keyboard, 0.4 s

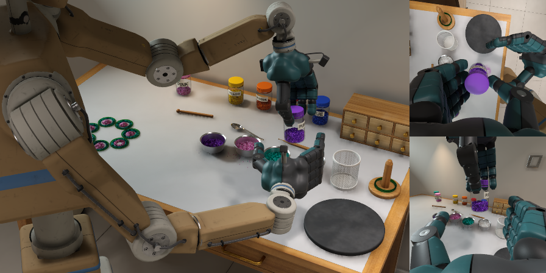R 210 998 1370, 20 3 98, 98 -5 -20, 139, tips 0 -84 181, 43 81 184, 14 81 184, -14 81 184, -43 81 184. L 225 927 1455, 16 97 -18, -41 -11 -91, 43, tips 0 36 179, 43 -33 183, 14 -33 183, -14 -33 183, -43 -33 183. Camera 1228, -1 57 82, 100 2 0

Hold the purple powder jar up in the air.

L> f1 w1 x15
